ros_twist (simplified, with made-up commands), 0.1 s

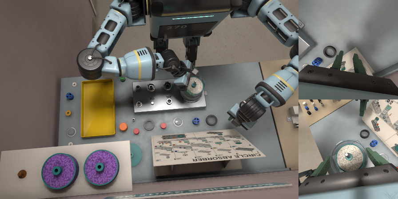R 360 11 154, 22 59 -78, 94 -35 0, 105. L 540 184 92, 0 0 -100, 77 64 0, 31. Base. Camera 736 -205 1133, -31 0 -95, 7 100 -2

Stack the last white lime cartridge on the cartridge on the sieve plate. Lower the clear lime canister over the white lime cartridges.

right_twist: {linear: {x: -0.002, y: 0.000, z: -0.020}, angular: {x: 0.00, y: 0.00, z: 0.00}}
right_gripper: {position: 0.100}
left_twist: {linear: {x: 0.000, y: 0.000, z: 0.000}, angular: {x: 0.00, y: 0.00, z: 0.00}}
left_gripper: {position: 0.031}
cmd_vel: {linear: {x: 0.000, y: 0.000}, angular: {z: 0.00}}
